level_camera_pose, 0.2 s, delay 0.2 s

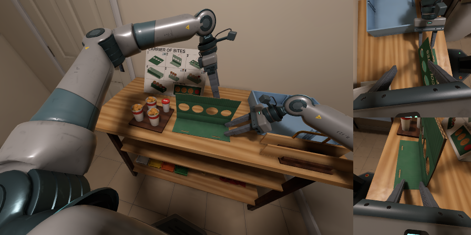R 249 440 388, -63 74 23, 34 0 94, 50. L 184 283 491, 37 93 -9, -23 0 -97, 108. Camera 459, 0 68 73, 100 0 0
R562610347437574523534500594050 L546571373537593491477500403108

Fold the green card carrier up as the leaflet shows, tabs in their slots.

R562612347438575523535500594050 L542580356537593491477500403126
